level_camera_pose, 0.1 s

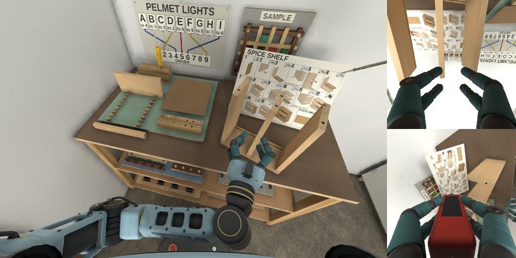R 401 109 245, -1 70 71, -50 61 -61, 29, tips 19 -22 129, 19 23 130, -19 26 130, -19 -25 130. L 164 367 240, 39 0 92, -92 0 39, 32, tips 18 24 131, 19 -24 131, -19 -24 131, -19 24 131. Base. Head 0 52. Camera 598, 0 79 62, 100 0 0
R600527311499570571450561439029t500500500i500500500m500500500r500500500 L541592310539500592408500539032t500500500i500500500m500500500r500500500 B500500500 E500500

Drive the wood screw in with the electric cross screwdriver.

R600527312499570571450561439014t499536480i503448457m503446456r503554457 L541592311539500592408500539032i500499500 B479459539 E499500
